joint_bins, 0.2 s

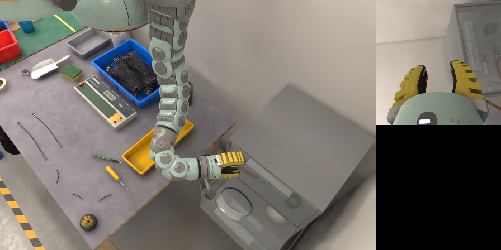R joints 75 5 -12 16 54 -39 -19, 591 -57 319, 59 80 -10, 0 -13 -99, 45. Torso joints 734. Camera 757 -440 1087, -41 40 -82, 71 71 0

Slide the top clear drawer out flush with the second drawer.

127 128 128 128 130 128 130 129 114
